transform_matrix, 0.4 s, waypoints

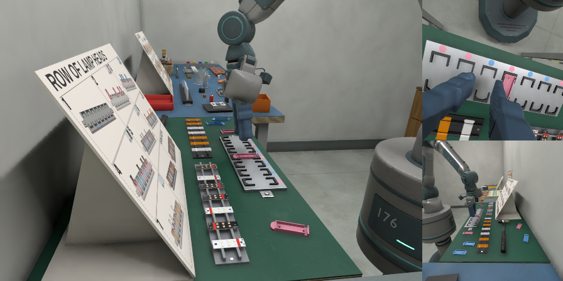R 407 -270 56, -6 18 -98, 26 95 16, 28. Base. Camera 783 358 310, -38 -85 -35, -91 40 2
matrix: -0.963 0.265 -0.058 0.407 0.251 0.952 0.177 -0.270 0.102 0.156 -0.982 0.056; gripper: 0.028
base: 0.000 0.000 0.000

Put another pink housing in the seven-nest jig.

matrix: -0.967 0.243 -0.074 0.364 0.218 0.943 0.250 -0.422 0.130 0.226 -0.965 0.047
